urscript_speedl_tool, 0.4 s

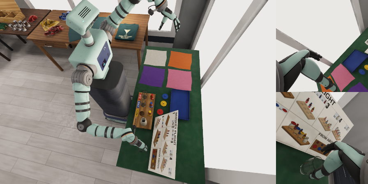R -36 996 101, 1 100 0, 81 -1 -58, 69, tips 13 -1 105, 18 81 106, 3 80 106. L 149 469 676, 0 100 0, -97 0 23, 81, tips 13 10 103, 18 -89 104, 3 -90 105. Base. Camera 1129, -5 87 49, 100 6 0

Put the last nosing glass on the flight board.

speedl(in_tool([-0.024, 0.018, 0.058, -0.01, 0.02, 0.02]), a=5) # right
rq_move(48) # right
set_thumb([0.000, 0.004, 0.000]) # right
set_index([0.000, -0.007, -0.001]) # right
set_middle([0.000, 0.000, 0.000]) # right
speedl(in_tool([0.000, 0.000, 0.000, 0.00, 0.00, 0.00]), a=5) # left
rq_move(0) # left
set_thumb([0.000, 0.000, 0.000]) # left
set_index([0.000, 0.000, 0.000]) # left
set_middle([0.000, 0.000, 0.000]) # left
set_base([0.000, 0.000, 0.000])
